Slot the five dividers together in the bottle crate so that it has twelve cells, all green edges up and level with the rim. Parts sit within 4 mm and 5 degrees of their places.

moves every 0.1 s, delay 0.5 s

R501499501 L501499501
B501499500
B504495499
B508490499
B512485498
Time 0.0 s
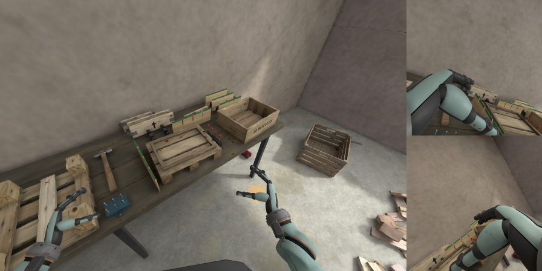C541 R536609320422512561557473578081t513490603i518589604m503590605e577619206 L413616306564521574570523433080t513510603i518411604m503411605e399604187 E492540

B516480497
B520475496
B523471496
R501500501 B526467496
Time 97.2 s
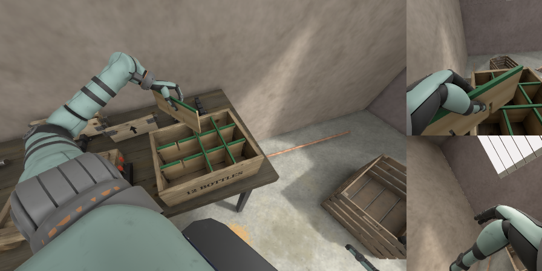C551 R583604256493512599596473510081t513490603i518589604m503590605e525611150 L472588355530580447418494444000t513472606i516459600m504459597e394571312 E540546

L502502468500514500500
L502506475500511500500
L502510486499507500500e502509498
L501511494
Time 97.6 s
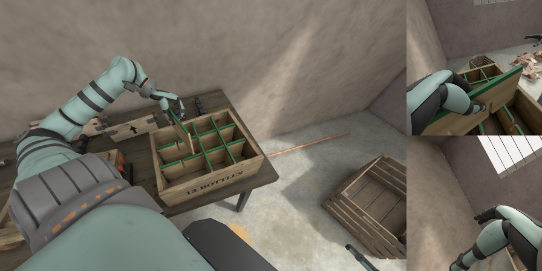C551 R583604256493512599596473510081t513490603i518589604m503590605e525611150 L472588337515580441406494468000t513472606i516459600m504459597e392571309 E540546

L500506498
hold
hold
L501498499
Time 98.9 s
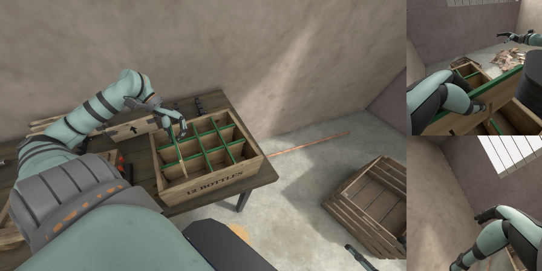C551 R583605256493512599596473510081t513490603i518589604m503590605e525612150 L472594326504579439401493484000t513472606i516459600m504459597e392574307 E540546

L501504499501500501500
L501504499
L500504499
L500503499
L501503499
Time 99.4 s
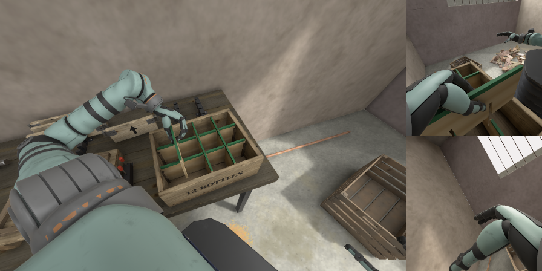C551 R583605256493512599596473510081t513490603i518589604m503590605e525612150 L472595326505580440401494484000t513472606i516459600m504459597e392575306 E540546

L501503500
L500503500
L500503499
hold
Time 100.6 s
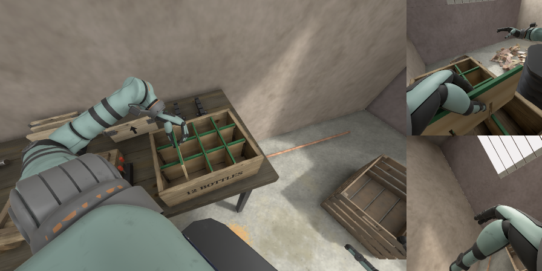C551 R583605256493512599596473510081t513490603i518589604m503590605e525612150 L472600326504580440401493484000t513472606i516459600m504459597e392578305 E540546

L501526499
L501523499501500500500
L500518499
L500513499
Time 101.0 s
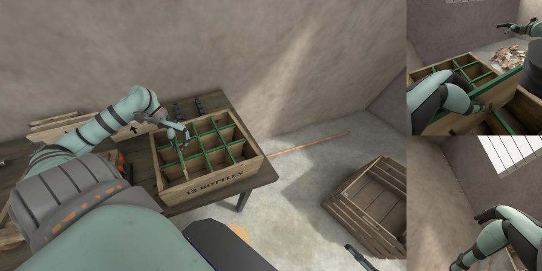C551 R583605256493512599596473510081t513490603i518589604m503590605e525612150 L472610326504580440401493485000t513472606i516459600m504459597e394584303 E540546

L501509500
L501505499
hold
hold
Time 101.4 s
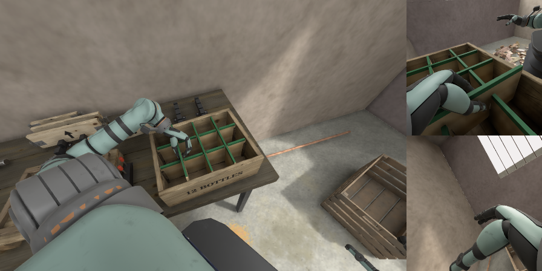C551 R583604256493512599596473510081t513490603i518589604m503590605e524611150 L472620326504580440401493485000t513472606i516459600m504459597e396589300 E540546

hold
Lt498496499i501505497m500506496
Lt499500500i500501500m500501500
Lt500501500i500499500m500499500
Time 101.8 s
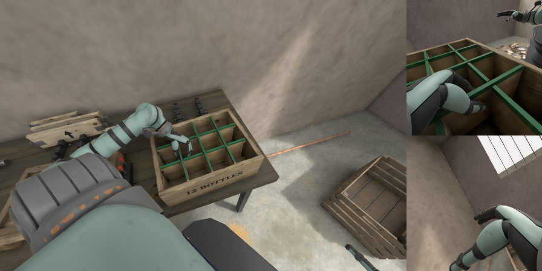C551 R583604256493512599596473510081t513490603i518589604m503590605e524611150 L472624326504580440401493485000t513472606i516459600m504459597e397592299 E540546

Lt500500499i499498500m500497500
Lt500501499i500498500m500497500
Lt500502499i500497500m500497500
Lt500511499i500487503m500489505
Lt500514499i500478505m500480507
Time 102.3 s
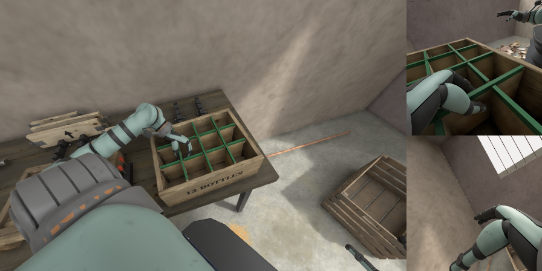C551 R583604256493512599596473510081t513490603i518589604m503590605e524611150 L472624326504580440401493485002t513474606i516459600m504460597e397592299 E540546

Lt500516499i501473505m500475507
Lt500516499i501474502m500474504
Lt500517500i501477500m500478502
Lt500517499m499480500
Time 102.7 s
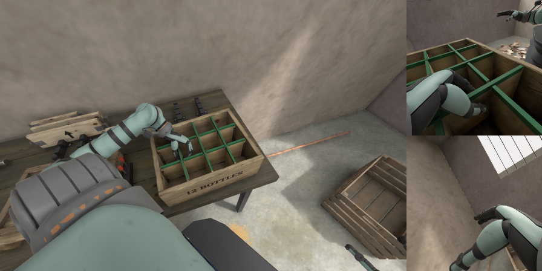C551 R583604256493512599596473510081t513490603i518589604m503590605e524611150 L472624326504580440401493485007t513475605i516456600m504456597e397592299 E540546

Lt500515499i501492500m499486500
Li501495499
hold
Lm500499500
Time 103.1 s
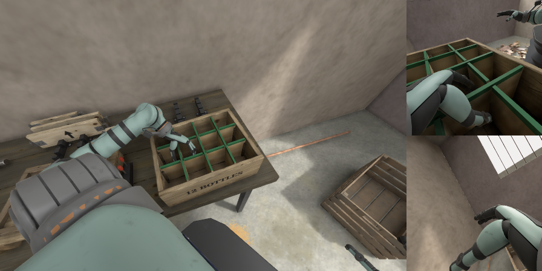C551 R583604256493512599596473510081t513490603i518589604m503590605e524611150 L472624326504580440401493485053t513493604i517426606m504428605e397592299 E540546

hold
hold
hold
hold
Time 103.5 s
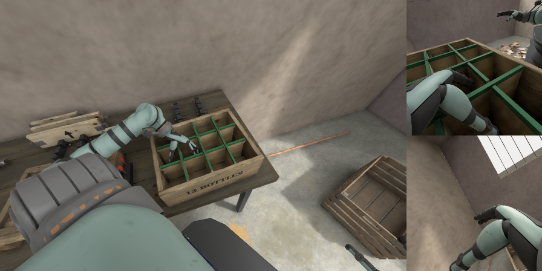C551 R583604256493512599596473510081t513490603i518589604m503590605e524611150 L472624326504580440401493485080t513510603i518411604m503411605e397592299 E540546

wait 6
L500494500
L500487500
L501479499
L501470499e495486507
L500463499e493482508
L499460499499499500500e492478509
L494459500499496500500e489477503
L487460501500493499500
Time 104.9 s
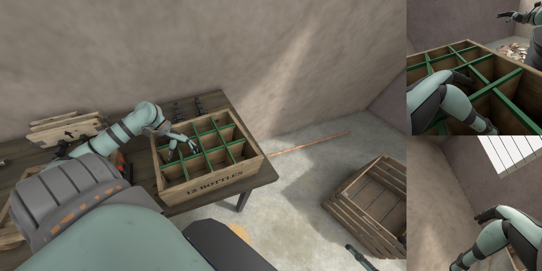C551 R583604256493512599596473510081t513490603i518589604m503590605e524611150 L472621326504580440401493485080t513510603i518411604m503411605e396590300 E540546

L480465502500489499500
L475471503499486500500
L474476503499486500500
L476480503500487500500
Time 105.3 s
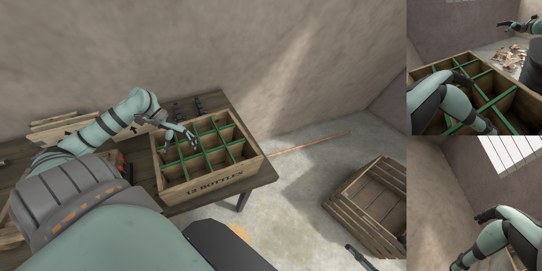C551 R583604256493512599596473510081t513490603i518589604m503590605e524611150 L472606326504580441401493484080t513510603i518411604m503411605e393582303 E540546

L481484502500489500500
L487488501499492501500
L493493501499496501500
L498496500
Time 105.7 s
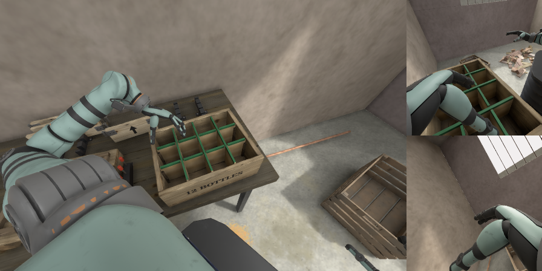C551 R583604256493512599596473510081t513490603i518589604m503590605e524611150 L464591327514580442405494469080t513510603i518411604m503411605e386574297 E540546

L501498500500500500500
hold
hold
hold
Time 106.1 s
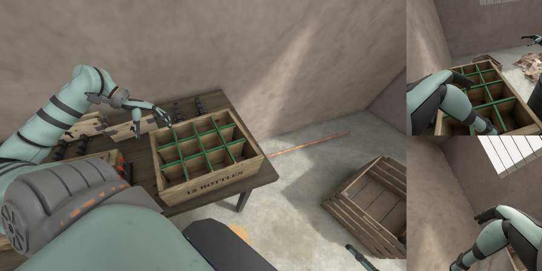C551 R583604256493512599596473510081t513490603i518589604m503590605e525611150 L456584329523580445412494453080t513510603i518411604m503411605e383571289 E540546

hold
hold
hold
hold
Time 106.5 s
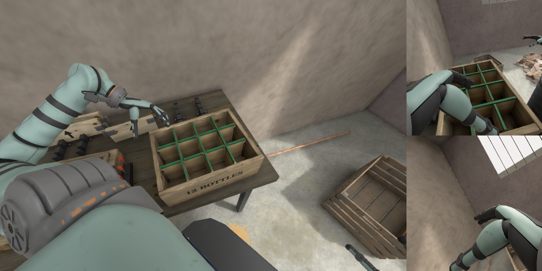C551 R583604256493512599596473510081t513490603i518589604m503590605e524611150 L455584329524580445412493452080t513510603i518411604m503411605e382571288 E540546

hold
hold
hold
hold
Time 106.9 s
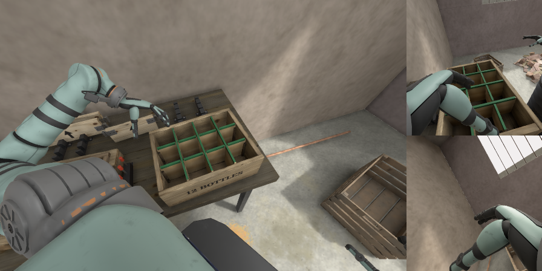C551 R583604256493512599596473510081t513490603i518589604m503590605e525611150 L455584329524580445412493452080t513510603i518411604m503411605e382571288 E540546

hold
hold
hold
hold
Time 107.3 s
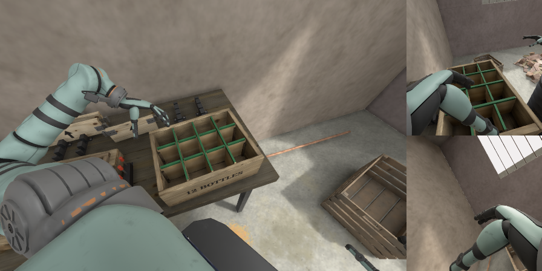C551 R583604256493512599596473510081t513490603i518589604m503590605e524611150 L455584329524580445412493452080t513510603i518411604m503411605e382571288 E540546

done
